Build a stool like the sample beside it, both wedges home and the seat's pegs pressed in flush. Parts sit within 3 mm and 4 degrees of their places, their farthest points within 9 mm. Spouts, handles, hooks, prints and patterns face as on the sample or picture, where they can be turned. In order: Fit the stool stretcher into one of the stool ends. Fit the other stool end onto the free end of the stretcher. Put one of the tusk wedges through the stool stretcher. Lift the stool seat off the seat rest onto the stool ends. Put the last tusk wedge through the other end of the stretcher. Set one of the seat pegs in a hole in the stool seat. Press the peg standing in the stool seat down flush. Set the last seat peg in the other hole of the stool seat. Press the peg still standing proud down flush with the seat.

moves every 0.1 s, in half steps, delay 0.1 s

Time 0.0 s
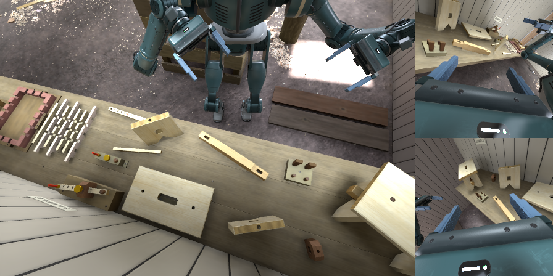C569 R492612347559538429420514441110e420653394 L594639355415528456449466579110e632675433

hold
R500496500 L500496500
R500482500e500482500 L500484500e500482500
R500466500e500466500 L500466500e498466501
R500454500e500454500 L500454500e502454499
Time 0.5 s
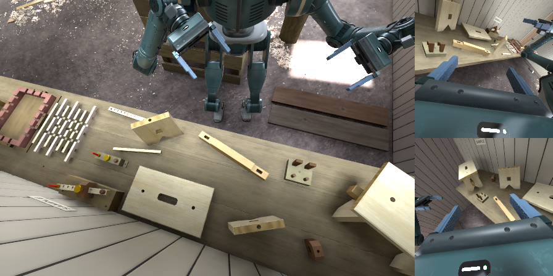C569 R492609347559538429420514441110e420652393 L594636355414528456449466579110e632674433

R500448500e501450494 L500446500e505452496
R500450500e501450494 L500450500e505454496
R500458500e502458499 L500458500e500460500
R500462500e500462503 L500462500e498462501
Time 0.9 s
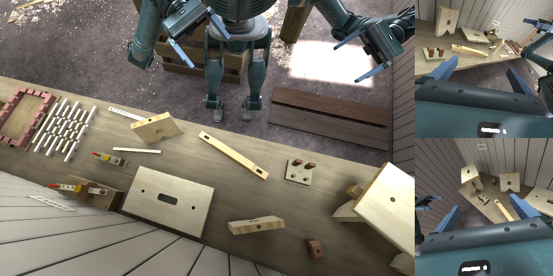C569 R492598347559538429420514441110e420641393 L594625355415528456449466579110e633664433

R500460500e500460500 L500460500e498460501
R500462500e498462501 L500462500e498462501
R500470500e499468506 L500470500e495464504
R500486500e499484508 Le494480505
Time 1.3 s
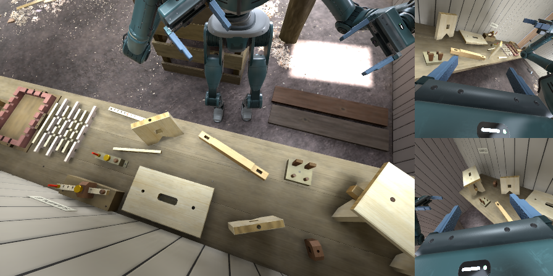C569 R492590347559538429420514441110e420632393 L594617355415528456449466579110e632655433

L500498500
hold
R500500500
hold
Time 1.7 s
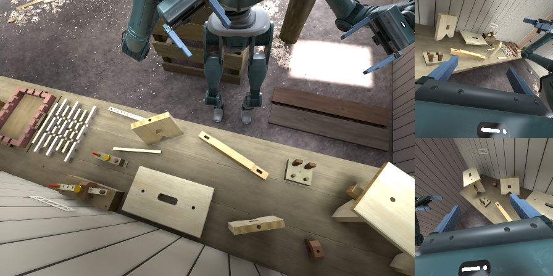C569 R492589347559538429420514441110e420631394 L594616355415528456449466579110e631653434

hold
B507500498
B520500493
B536499487
B548498483
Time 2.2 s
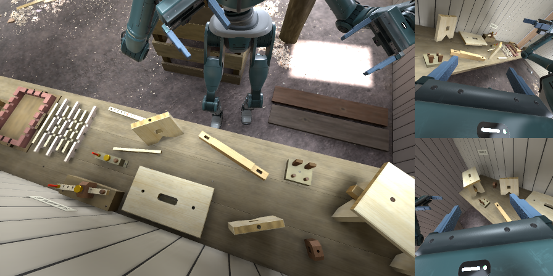C569 R491588345558538428420513442110e419631391 L593616352414527457449466579110e631653429

B556498481
B558498480
B556498480
B550499482
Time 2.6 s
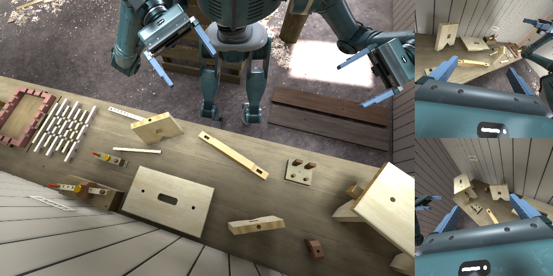C569 R481589323554538425417514447110e412631374 L584616325412528462454466582110e626653400

B540499485
B526499490
B512499496
hold
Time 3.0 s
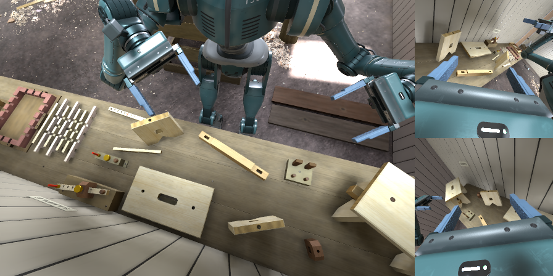C569 R473589307551539423414514450110e406631362 L575616304410528466458466584110e620653378

hold
hold
hold
hold
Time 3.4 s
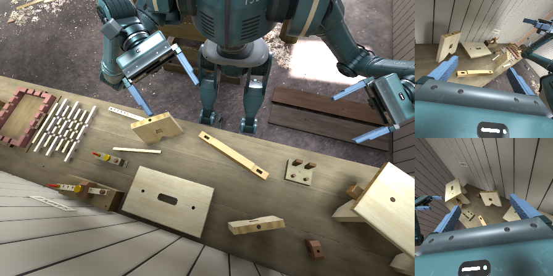C569 R473589307551538423414514450110e405631361 L575616304410528466458466584110e620653377

hold
R500500500500500500460 L498502501500500500460
R496504501501498502460 L494506499499502498460
R488514504501492504460 L481516502496508495460
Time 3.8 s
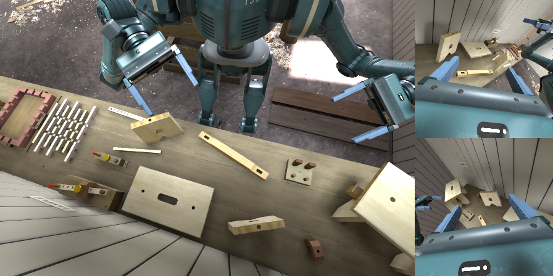C569 R472589307551538423414514450102e405631361 L575616304410528466458466584101e620653378

R480524507502484509460 L465528504494516492463
R470536510502476513464 L446546505493524488500
R461544511503472518500 L435558503491528484500
R457550512504468519500 L429564505490530483500
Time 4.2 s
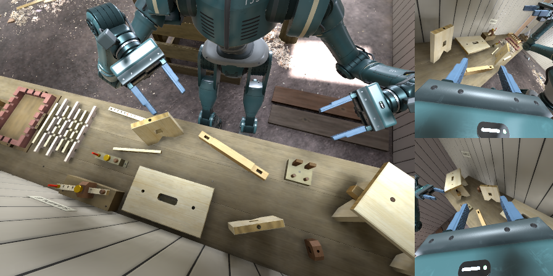C569 R467595309558544431421508439066e402633367 L566624304409533477467473590065e619653376

R456550515504466519500 L428566507488532481500
R456550515503466520500 L428568504488532481500
R454550515503468520500 L430568503488532481500
R454552515503468520500 L431566504488532481500
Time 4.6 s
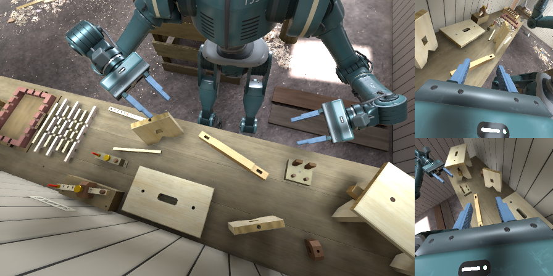C569 R458606312565555448438499422053e396636376 L550639305411545495487484598060e617653371

R455552516503468520500 L431566504487532482500e471508457
R455552516504466519500e492500513 L431566504488532484500e461512454
R454552515506466521500e491496512 L431566504490532483500e460510453
R454550515504468522500e479480518 L432566503488530481500e457508452
